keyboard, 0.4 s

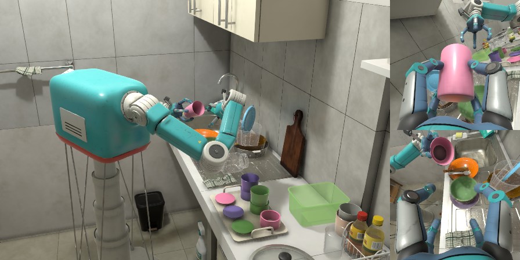R 99 641 1643, -29 65 71, 72 63 -28, 93, tips 0 -53 123, 53 0 123, 0 53 123, -53 0 123. L -22 679 1846, 82 -18 -54, -57 -25 -78, 62, tips 0 39 123, 35 0 122, 0 -36 122, -38 0 123. Base. Camera 921, 0 39 92, 100 0 0

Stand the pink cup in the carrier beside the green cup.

R> a40 r32 w74 i10 j5 x1 L> x15
